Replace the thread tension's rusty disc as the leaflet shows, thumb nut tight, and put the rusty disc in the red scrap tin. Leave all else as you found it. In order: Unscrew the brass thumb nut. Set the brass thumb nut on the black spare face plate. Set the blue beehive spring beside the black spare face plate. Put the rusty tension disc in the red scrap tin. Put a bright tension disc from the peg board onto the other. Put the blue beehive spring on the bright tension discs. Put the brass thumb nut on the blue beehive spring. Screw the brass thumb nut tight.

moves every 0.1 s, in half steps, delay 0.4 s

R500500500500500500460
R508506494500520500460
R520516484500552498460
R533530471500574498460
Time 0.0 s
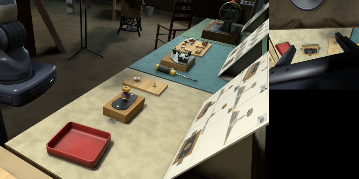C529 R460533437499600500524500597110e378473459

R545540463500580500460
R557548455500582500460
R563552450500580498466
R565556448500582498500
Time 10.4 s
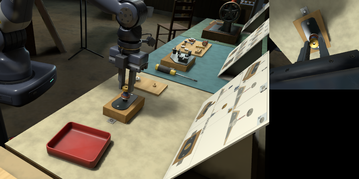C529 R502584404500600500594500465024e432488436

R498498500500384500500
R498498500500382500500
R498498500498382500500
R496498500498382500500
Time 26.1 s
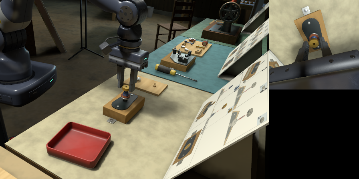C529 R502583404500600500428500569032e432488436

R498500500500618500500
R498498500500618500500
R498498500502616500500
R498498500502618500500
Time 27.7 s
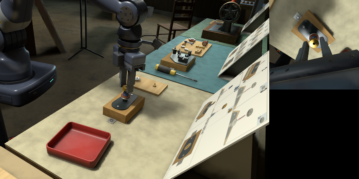C529 R502583404500600500536500407032e432488436

R498498500500450500500
R498498500500406500500
R498498500500386500500
R498498500498384500500
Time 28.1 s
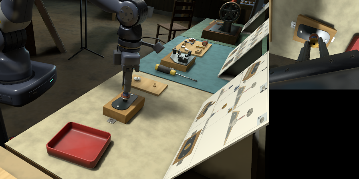C529 R502583404500600500517500402024e432488436

R498498500498380500500
R498498500498380500500
R498498500500382500500
R498498500500382500500
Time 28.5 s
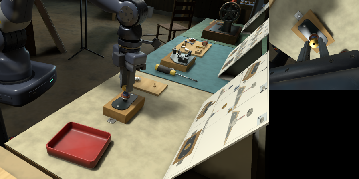C529 R502583404500600500576500435024e432488436

R498498500500384500500
R498498500498382500500
R498498500498382500500
R498498500500382500500
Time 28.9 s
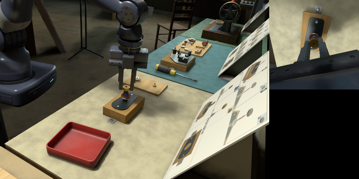C529 R502583404500600500598500520024e432488436

R498498500500382500500
R498498500498382500500
R498498500498384500500
R498498500498384500500
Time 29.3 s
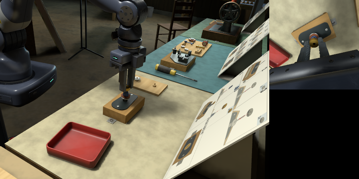C529 R502583404500600500546500589024e432488436

R498498500498384500500
R498498500498382500500
R498498500498382500500
R498498500498382498500
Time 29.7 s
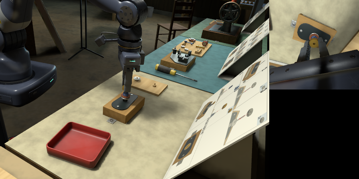C529 R502583404500600501460499592024e432488436

R498498500498382498500
R498498500498380498500
R498498500498380500500
R498498500498390500500
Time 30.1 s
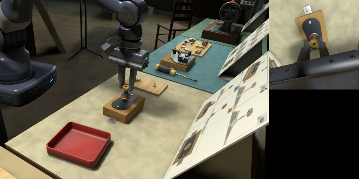C529 R502583404500600501404499526024e432488436

R498498500500434500500
R498498500500478500500
hold
hold
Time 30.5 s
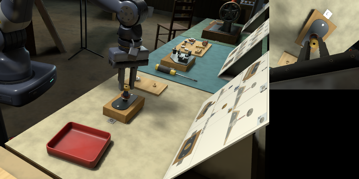C529 R502583404500600500419500441024e432488436

R498498500500500500510
R498498500500500500508
hold
hold
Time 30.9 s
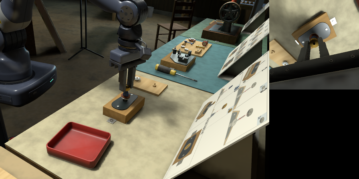C529 R502583404500600500432500426024e432488436

R498498500500508498500
R498498500500550498500
R498500500500594500500
R498500500502612500500
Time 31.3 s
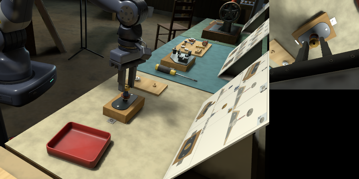C529 R502583404500600500432500426032e432488436

R498498500502616500500
R498498500500616500500
R498500500500620500500
R498500500502618500500
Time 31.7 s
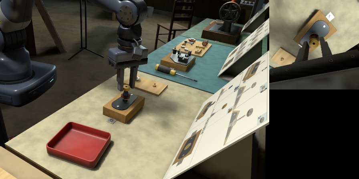C529 R502583404500600500406500466032e431488436

R498498500502616500500
R500498500500616500500
R500498500500616500500
R498500500502616498500
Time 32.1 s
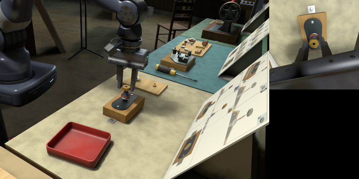C529 R502583404500600500415500553032e432488436

R498500500502616498500
R498498500500616500500
R498498500500616500500
R498498500502618500500
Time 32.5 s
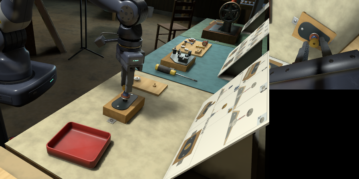C529 R502583404500600500488500599032e432488436

R498498500502618500500
R498500500500618500500
R498500500500616498500
R498498500502616498500
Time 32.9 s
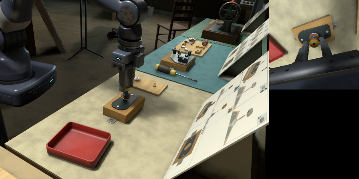C529 R502583404500600500569500573032e432488436

R498498500502618500500
R500498500500616500500
R500498500500616500500
R498498500500618498500
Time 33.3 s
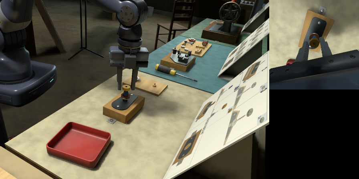C529 R502583404500600500600500491032e431488436

R498500500500608498468
R498500500500568500500
R498498500502524500500
hold
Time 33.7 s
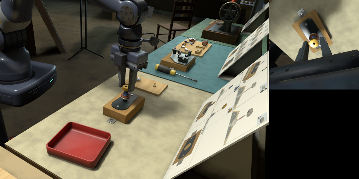C529 R502583404500600500556500417032e432488436

R498498500500492500500
R498498500500450500500
R498498500500406500500
R498498500498386500500
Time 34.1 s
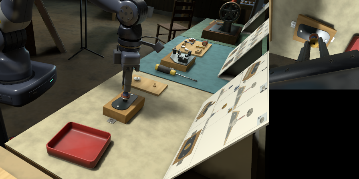C529 R502583404500600500517500401024e432488436

R498498500498382500500
R498496500498382500500
R498496500498382500500
R498496500498384500500
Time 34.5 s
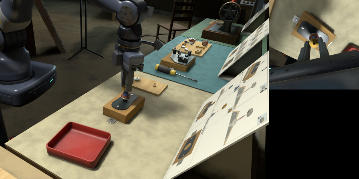C529 R502583404500600500560500420024e432488436

R498496500500382500500
R498496500500382500500
R498496500498380500500
R498496500498384500500
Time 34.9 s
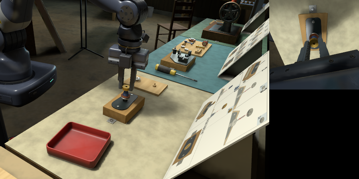C529 R502583404500600500600500497024e432488436

R498494500498382500500
R496494500498382500500
R496494500498380500500
R496494500498384502500
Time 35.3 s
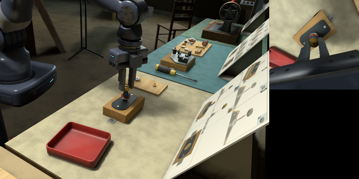C529 R502583404500600500565500576024e431488436

R496494500498384502500
R496494500498382500500
R498492500498384500500
R498492500498382500500
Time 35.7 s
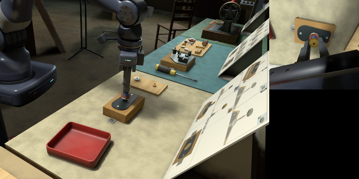C529 R502583404500600500481500598024e431488436

R498492500498382500500
R498492500498382500500
R498492500498380500500
R498492500498384500500
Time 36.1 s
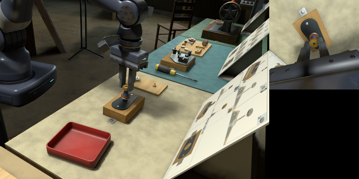C529 R502583404500600501412500547024e432488436

R498490500500392500500
R498498500500432500500
hold
hold
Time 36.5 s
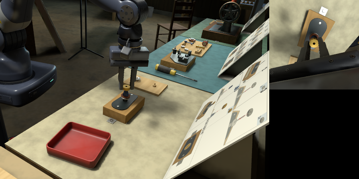C529 R502582404500600500409500460024e431488436

hold
R498488496
R496478488500502500500
R493478468500506500500
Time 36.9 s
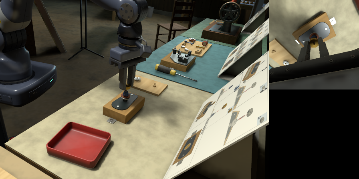C529 R502582404500600500432500427024e431488436

R493486448500510500500
R492494428500514500500
R492500416500516500500
R492508422500516500500
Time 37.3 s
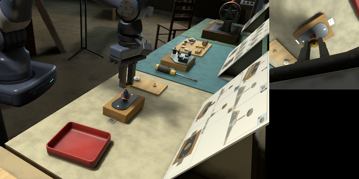C529 R501578401500600500431500428024e430488435

R492520434500514500500
R495534452500510500500
R495546464500506500500
R497558476498504498500
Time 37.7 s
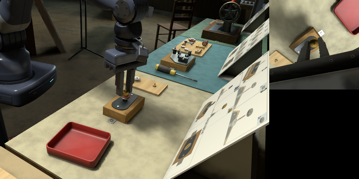C529 R500579384500600500423500436024e432492427

R498566488
R498562496
R498552500500500500500
R498536500
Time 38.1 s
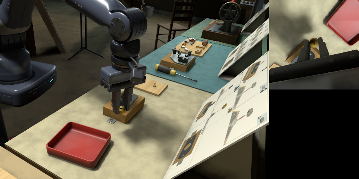C529 R499589375500600501419500441024e436497421

R498522500
R498510500
hold
hold
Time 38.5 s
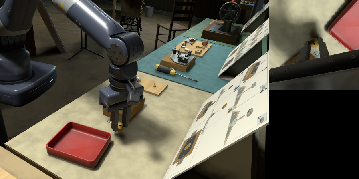C529 R499601375500600500419500441024e439501419

R498498502500500500511
hold
hold
hold
hold
